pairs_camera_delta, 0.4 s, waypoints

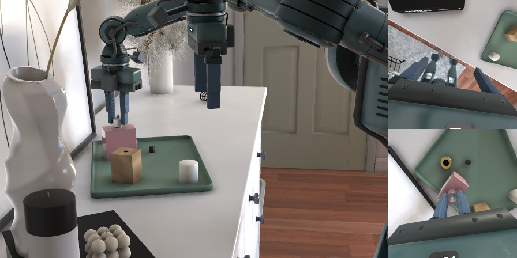R -179 -25 1527, 1 95 30, 93 10 -35, 23. L 22 -61 1089, 1 96 28, -16 -28 95, 110. Base. Camera 1467, -2 -96 -28

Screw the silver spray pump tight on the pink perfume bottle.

R: rotation rx=+0.1 ry=+0.3 rz=+0.0 grip=-23 | L: position x=+0 y=+0 z=+0 | base forward=+0 left=+0 turn_left=+0.0
